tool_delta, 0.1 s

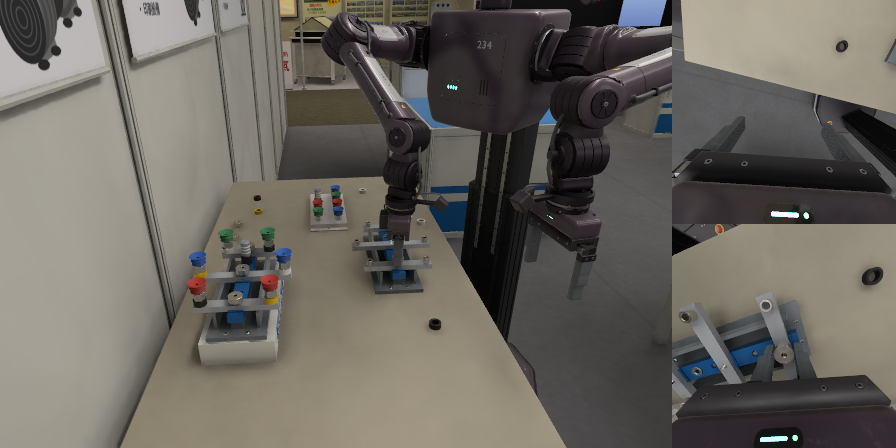R 134 535 924, -1 100 1, -18 1 -98, 27. L 358 419 663, 0 100 0, -20 0 98, 110. Base. Camera 609, -1 44 90, 100 2 0

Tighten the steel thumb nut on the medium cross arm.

R500500501500500524473 L500500500500500500500 B500500500
